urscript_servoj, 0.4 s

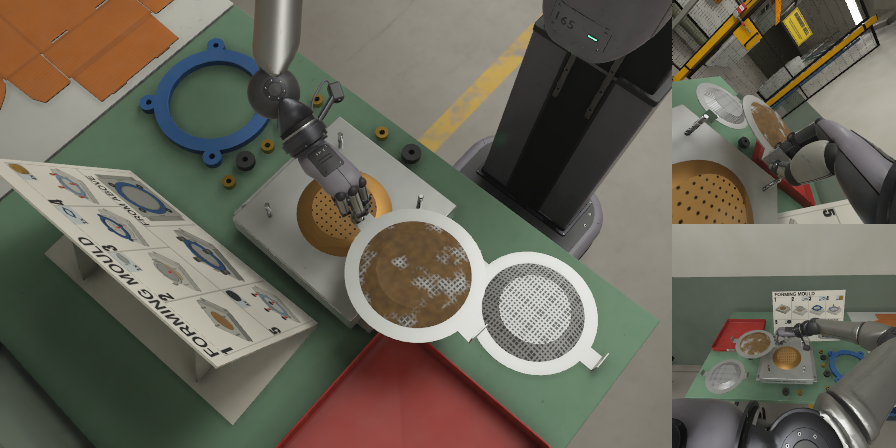R joints 105 56 52 98 -6 -38 -99, 481 -79 141, 7 43 -90, 15 89 43, 0, tips 12 31 104, 19 42 105, 3 42 105, -8 36 46. Torso joints 805. Base. Camera 768 176 991, -27 -29 -92, -68 74 -3
servoj([1.8367, 0.9844, 0.8996, 1.7137, -0.1082, -0.6689, -1.7215])
rq_move(255)
set_thumb([0.012, 0.031, 0.104])
set_index([0.019, 0.042, 0.105])
set_middle([0.003, 0.042, 0.105])
set_ring([-0.008, 0.036, 0.046])
set_torso([0.805])
set_base([0.000, 0.000, 0.0000])

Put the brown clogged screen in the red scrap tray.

servoj([1.7725, 0.7479, 0.9796, 1.8298, 0.0144, -0.0224, -1.5606])
set_thumb([0.014, 0.043, 0.100])
set_index([0.018, 0.035, 0.102])
set_middle([0.004, 0.034, 0.101])
set_ring([-0.008, 0.036, 0.047])
